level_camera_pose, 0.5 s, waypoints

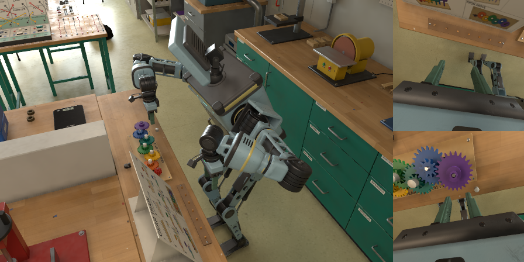R -240 1003 1380, 0 100 0, -36 0 93, 32. L 44 935 892, 0 100 0, -36 0 93, 60. Base. Camera 1131, -1 62 79, 100 1 0
R440751595500600500464500593032 L511734473500600500464500593060 B500500500

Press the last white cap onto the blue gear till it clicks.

R443769613500600500464500593032
